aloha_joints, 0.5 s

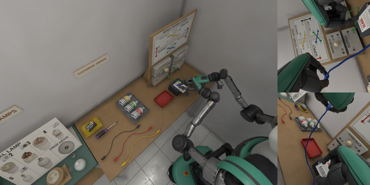R joints 38 15 -12 96 48 -85 -25, 563 -109 179, 7 15 -99, 66 73 16, 20, tips 15 22 125, 15 71 125, 6 43 74, -10 40 66, -21 39 59. L joints 55 11 -57 105 -23 -91 -8, 577 45 303, 60 71 -37, -79 60 -14, 1, tips 12 -35 124, 17 -56 126, 6 -45 63, -10 -43 57, -22 -42 51. Torso joints 290. Base. Camera 222 526 1053, 50 -23 -84, -47 -88 -4
[0.959, 0.195, -0.997, 1.828, -0.404, -1.591, -0.134, 0.01, 0.012, -0.035, 0.124, 0.017, -0.056, 0.126, 0.006, -0.045, 0.063, -0.010, -0.043, 0.057, -0.022, -0.042, 0.051, 0.658, 0.262, -0.209, 1.670, 0.832, -1.476, -0.430, 0.21, 0.015, 0.022, 0.125, 0.015, 0.071, 0.125, 0.006, 0.043, 0.074, -0.010, 0.040, 0.066, -0.021, 0.039, 0.059, 0.290, 0.000, 0.000, 0.000]

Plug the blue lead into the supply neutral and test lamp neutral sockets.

[1.124, 0.195, -0.891, 1.849, -0.164, -1.486, -0.391, 0.00, 0.015, -0.052, 0.119, 0.019, -0.041, 0.120, 0.006, -0.045, 0.063, -0.010, -0.044, 0.056, -0.021, -0.042, 0.051, 0.734, 0.207, -0.229, 1.379, 0.977, -1.360, -0.198, 0.21, 0.015, 0.022, 0.125, 0.015, 0.071, 0.125, 0.007, 0.043, 0.073, -0.010, 0.040, 0.066, -0.021, 0.039, 0.059, 0.291, 0.000, 0.000, 0.000]
